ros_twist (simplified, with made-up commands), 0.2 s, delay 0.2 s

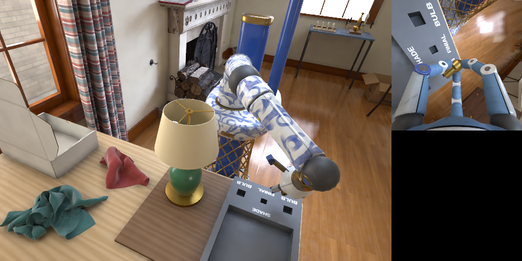R 446 292 152, -58 -13 -80, -57 77 29, 19, tips 0 -18 147, 15 9 147, -15 8 146. Base. Camera 1039 202 704, -76 -29 -58, -40 91 7

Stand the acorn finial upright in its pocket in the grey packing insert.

twist: {linear: {x: 0.000, y: 0.001, z: -0.058}, angular: {x: 0.00, y: 0.00, z: 0.00}}
gripper: {position: 0.004}
thumb: {thumb_x: 0.000, thumb_y: 0.000, thumb_z: 0.000}
index: {index_x: 0.000, index_y: 0.000, index_z: 0.000}
middle: {middle_x: 0.000, middle_y: 0.000, middle_z: 0.000}
cmd_vel: {linear: {x: 0.000, y: 0.000}, angular: {z: 0.00}}
